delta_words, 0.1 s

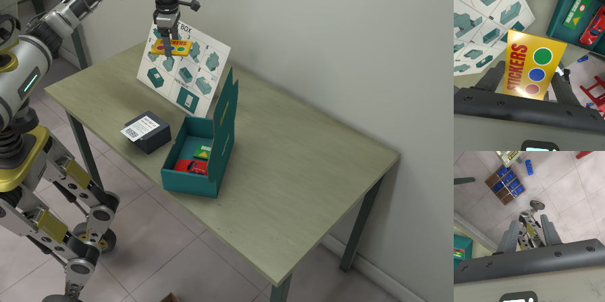R -533 714 491, 0 100 0, -92 0 -39, 40. L -183 709 1194, 0 100 0, -15 0 -99, 83. Base. Camera 1818, 0 71 71, 100 1 0

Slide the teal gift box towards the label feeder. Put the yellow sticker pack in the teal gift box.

R right 12 down 5 away 5 tipaway 1 ccw 2 tipright 1 L right 3 down 5 near 6 close 3 B500500500
